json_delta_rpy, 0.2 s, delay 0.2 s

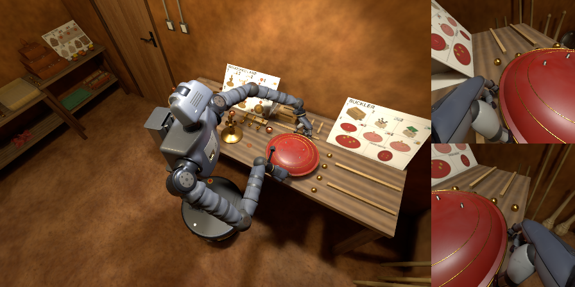R 477 123 40, 10 44 -89, 95 -29 -4, 54, tips 9 0 123, 13 94 125, 6 44 72, -9 40 64, -21 39 58. L 565 415 38, -17 -45 -88, -96 28 4, 54, tips 9 0 124, 13 -94 125, 6 -44 72, -9 -41 64, -22 -39 58. Base. Camera 405 -512 1165, -27 54 -80, 95 30 -12

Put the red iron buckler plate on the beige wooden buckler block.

{"right": {"position": {"x": -2.9, "y": -9.8, "z": 0.4}, "grip": 0.62, "thumb": {"thumb_x": -0.8, "thumb_y": -4.1, "thumb_z": 0.2}, "index": {"index_x": -0.4, "index_y": 3.6, "index_z": 0.2}, "middle": {"middle_x": 0.0, "middle_y": 0.0, "middle_z": 1.2}, "ring": {"ring_x": 0.8, "ring_y": 0.0, "ring_z": 1.1}}, "left": {"position": {"x": 2.8, "y": 8.8, "z": 0.6}, "grip": 0.62, "thumb": {"thumb_x": 0.1, "thumb_y": 4.1, "thumb_z": 0.1}, "index": {"index_x": -0.5, "index_y": -3.6, "index_z": -0.8}, "middle": {"middle_x": 0.0, "middle_y": 0.0, "middle_z": 1.2}, "ring": {"ring_x": 0.0, "ring_y": 1.0, "ring_z": 2.1}}}
